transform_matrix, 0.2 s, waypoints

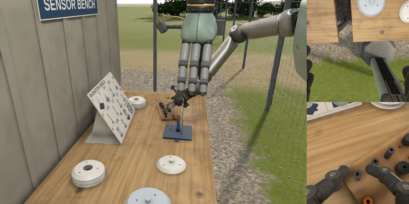R 674 -403 74, 73 -16 -66, -18 -98 5, 22, tips 0 -21 145, 23 102 130, 0 19 147, -23 102 129. L 447 352 496, 0 0 -100, 0 -100 0, 126, tips 0 76 145, 23 -74 147, 0 -74 147, -23 -74 147. Base. Camera 397 915 660, 25 -89 -38, -96 -27 0
right matrix: 0.661 -0.176 0.730 0.674 -0.083 -0.983 -0.162 -0.403 0.746 0.047 -0.664 0.074; gripper: 0.022; thumb: 0.000 -0.021 0.145; index: 0.023 0.102 0.130; middle: 0.000 0.019 0.147; ring: -0.023 0.102 0.129
left matrix: 1.000 -0.001 -0.001 0.447 -0.001 -1.000 -0.004 0.352 -0.001 0.004 -1.000 0.496; gripper: 0.126; thumb: 0.000 0.076 0.145; index: 0.023 -0.074 0.147; middle: 0.000 -0.074 0.147; ring: -0.023 -0.074 0.147
base: 0.000 0.000 0.000

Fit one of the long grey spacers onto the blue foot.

right matrix: 0.661 -0.176 0.729 0.673 -0.083 -0.983 -0.162 -0.404 0.746 0.047 -0.665 0.067; thumb: 0.000 -0.020 0.145; index: 0.023 0.102 0.129
left matrix: 1.000 -0.001 -0.001 0.448 -0.001 -1.000 -0.004 0.352 -0.001 0.004 -1.000 0.496
